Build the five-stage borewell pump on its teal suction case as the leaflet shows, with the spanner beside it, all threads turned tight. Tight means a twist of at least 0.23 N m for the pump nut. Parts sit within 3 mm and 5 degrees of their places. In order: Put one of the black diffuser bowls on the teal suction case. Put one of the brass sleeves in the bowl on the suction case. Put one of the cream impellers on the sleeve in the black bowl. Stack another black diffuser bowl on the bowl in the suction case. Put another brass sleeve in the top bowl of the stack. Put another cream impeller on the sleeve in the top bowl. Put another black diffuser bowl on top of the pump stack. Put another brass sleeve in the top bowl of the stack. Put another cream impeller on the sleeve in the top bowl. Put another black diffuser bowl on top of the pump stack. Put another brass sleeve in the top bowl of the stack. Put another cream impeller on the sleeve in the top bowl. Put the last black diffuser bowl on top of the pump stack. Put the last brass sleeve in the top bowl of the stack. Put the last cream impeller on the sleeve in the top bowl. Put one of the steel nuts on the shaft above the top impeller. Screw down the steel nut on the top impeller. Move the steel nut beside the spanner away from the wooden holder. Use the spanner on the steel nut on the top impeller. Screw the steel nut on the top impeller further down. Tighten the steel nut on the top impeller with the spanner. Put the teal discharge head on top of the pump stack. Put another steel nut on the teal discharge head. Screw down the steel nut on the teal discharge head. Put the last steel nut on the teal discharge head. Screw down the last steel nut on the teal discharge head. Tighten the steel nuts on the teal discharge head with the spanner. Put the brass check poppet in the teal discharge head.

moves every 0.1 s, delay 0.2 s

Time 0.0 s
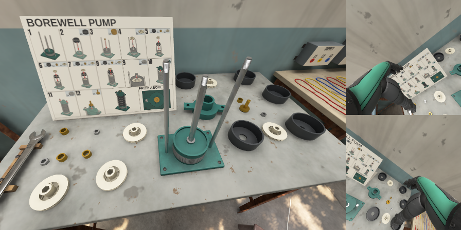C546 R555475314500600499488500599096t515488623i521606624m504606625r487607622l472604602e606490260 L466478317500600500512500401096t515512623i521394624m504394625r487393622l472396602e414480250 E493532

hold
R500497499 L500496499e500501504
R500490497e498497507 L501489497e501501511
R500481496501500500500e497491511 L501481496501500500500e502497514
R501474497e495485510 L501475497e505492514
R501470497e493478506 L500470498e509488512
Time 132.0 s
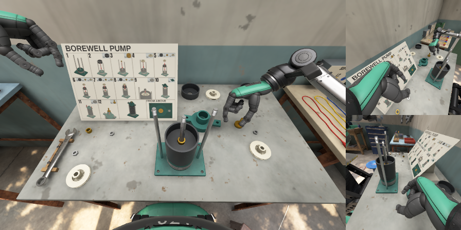C551 R554588313481585450406499534020t515522625i515571626m507544574r491541566l479539560e619561256 L430540319544584469442500418016t515475624i516431626m506457574r490460566l478460559e374532240 E500545

R546527486499500500500
R543525486
R539522487498500500500
R529516490
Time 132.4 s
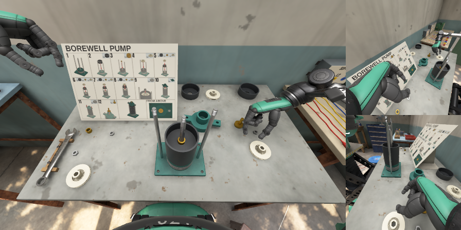C551 R573599308481585450406499534020t515522625i515571626m507544574r491541566l479539560e624556245 L430540319544584469442500418016t515475624i516431626m506457574r490460566l478460559e374532240 E500545

R518509494
R509505496
R505503498
R503502499
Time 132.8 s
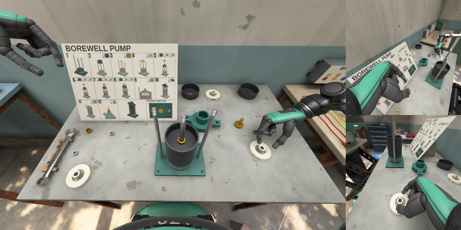C551 R585606303481584449406499534020t515522625i515571626m507544574r491541566l479539560e626553241 L430540319544584469442500418016t515475624i516431626m506457574r490460566l478460559e374532240 E500545

hold
hold
hold
R500500499500501500500
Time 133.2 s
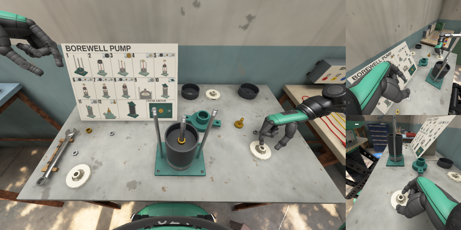C551 R587607303481584449406500534020t515522625i515571626m507544574r491541566l479539560e626553241 L430540319544584469442500418016t515475624i516431626m506457574r490460566l478460559e374532240 E500545

R499502498500504500500
R499504498500507500500
R498504498500508500500
R498504499500506500500
R498504499
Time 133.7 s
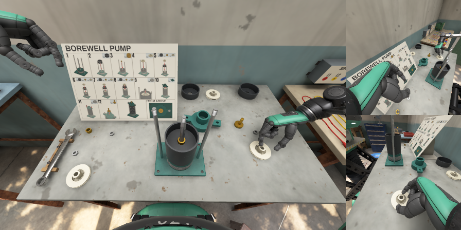C551 R587608302479584450408500539020t515522625i515571626m507544574r491541566l479539560e627551239 L430540319544584469442500418016t515475624i516431626m506457574r490460566l478460559e374532240 E500545

R498505500e501496500
R498506500e500499501
R498505501
R498505500
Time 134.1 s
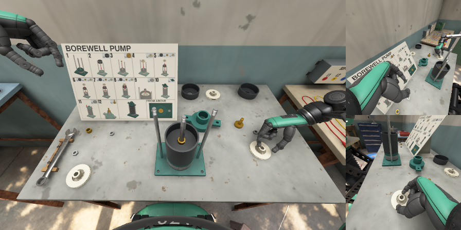C551 R586610302476584451410500544020t515522625i515571626m507544574r491541566l479539560e628549238 L430540318544584469442500418016t515475624i516431626m506457574r490460566l478460559e374532240 E500545

R498505500
R498505500
R497505501
R497505501
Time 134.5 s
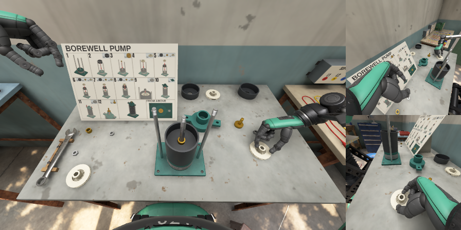C551 R585612302476584451410500544020t515522625i515571626m507544574r491541566l479539560e627551239 L430540319544584469442500418016t515475624i516431626m506457574r490460566l478460559e374532240 E500545

R501499499
hold
R501499499t498501500i499500500
hold
